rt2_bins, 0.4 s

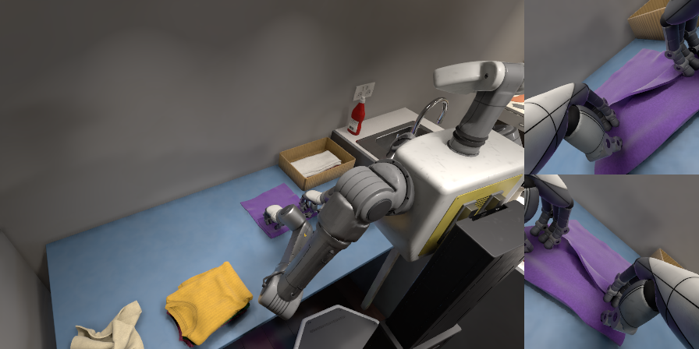R 497 54 26, 10 2 -99, 96 25 10, 13, tips 16 36 134, 25 65 135, 6 66 135, -12 66 131. L 484 222 21, 11 0 -99, -99 -8 -11, 17, tips 16 -35 133, 25 -67 135, 6 -69 135, -11 -66 132. Base. Camera -290 675 1081, 68 -33 -66, -39 -92 5

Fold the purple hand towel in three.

0 132 129 128 127 133 128 198 127 125 128 128 133 128 128 131 128 128 131 128 132 128 128 127 133 128 142 127 137 128 128 121 129 128 121 128 128 121 128 128 128 128
